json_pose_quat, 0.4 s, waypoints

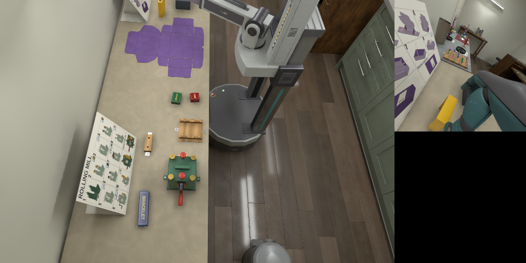R 617 -441 162, 16 -5 -99, -30 -95 0, 50, tips 15 0 122, 15 94 121, 6 37 87, -8 31 78, -18 32 70. Base. Camera 500 1263 1370, -7 -47 -88, -100 3 6
{"arm": {"position": [0.617, -0.441, 0.162], "rotation": [0.014, 0.985, -0.151, 0.082], "gripper": 0.050, "thumb": [0.015, 0.000, 0.122], "index": [0.015, 0.094, 0.121], "middle": [0.006, 0.037, 0.087], "ring": [-0.008, 0.031, 0.078], "little": [-0.018, 0.032, 0.070]}, "base": [0.000, 0.000, 0.000]}

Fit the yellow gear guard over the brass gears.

{"arm": {"position": [0.620, -0.437, 0.142], "rotation": [0.013, 0.984, -0.158, 0.078], "thumb": [0.015, 0.001, 0.122], "index": [0.015, 0.093, 0.122], "ring": [-0.008, 0.031, 0.077], "little": [-0.018, 0.032, 0.071]}}
